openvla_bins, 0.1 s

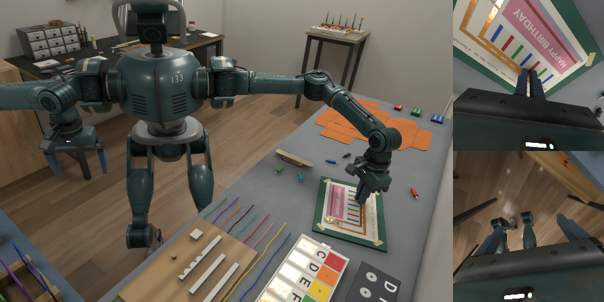R -389 50 791, -3 82 57, -99 6 -13, 110. L 404 143 889, -4 82 57, -17 -57 81, 7. Base. Camera 635, 3 -82 -57

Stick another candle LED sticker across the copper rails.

128 128 128 128 128 128 255 122 120 120 123 125 124 34 128 128 128
